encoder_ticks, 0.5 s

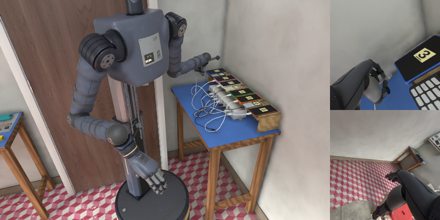R joints -28 13 17 131 29 -71 -14, 340 -300 169, 0 0 -100, 99 17 0, 96, tips 15 -12 123, 21 106 124, 4 106 125, -13 107 122, -28 104 102. L joints -19 17 81 78 -17 -72 69, -65 741 104, -6 9 -99, 79 -60 -10, 0, tips 18 -37 105, 18 -58 108, 7 -45 63, -10 -42 56, -22 -42 51. Torso joints 887. Base. Camera 752 -672 830, -55 64 -54, 78 62 -5
1734,2198,2241,3542,2372,1246,1890,96,15,-12,123,21,106,124,4,106,125,-13,107,122,-28,104,102,1833,2245,2968,2938,1851,1226,2838,0,18,-37,105,18,-58,108,7,-45,63,-10,-42,56,-22,-42,51,887,0,0,2048

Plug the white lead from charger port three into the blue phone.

1735,2198,2240,3542,2372,1245,1891,96,15,-12,123,21,106,124,4,106,125,-13,107,122,-28,104,102,1841,2257,2964,2923,1844,1225,2844,0,19,-52,97,22,-42,98,7,-45,62,-11,-42,57,-21,-42,51,887,0,0,2048
